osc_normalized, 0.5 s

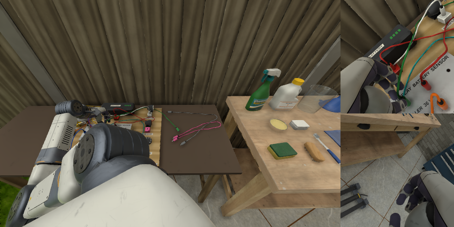R 392 -471 1092, 0 0 -100, 100 0 0, 6, tips 18 32 106, 18 62 108, 7 44 74, -10 40 66, -22 39 59. L 43 685 900, 5 -4 -100, -66 -75 0, 10, tips 15 -38 124, 22 -68 125, 4 -58 125, -10 -43 56, -22 -42 51. Base. Head 58 43. Camera 93 70 1448, 38 62 -69, 85 -52 0

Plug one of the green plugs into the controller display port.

[0.000, 0.000, 0.000, 0.000, 0.000, 0.000, 0.86, 0.000, 0.000, 0.000, 0.000, 0.000, 0.000, 0.000, 0.000, 0.000, 0.000, 0.000, 0.000, 0.000, 0.000, 0.000, 0.000, 0.000, 0.000, 0.000, 0.000, 0.000, 0.91, 0.000, 0.000, 0.000, -0.005, 0.045, 0.001, -0.004, 0.014, 0.005, 0.000, 0.000, 0.000, 0.000, 0.000, 0.000, 0.000, 0.000, 0.000, 0.000, 0.000]
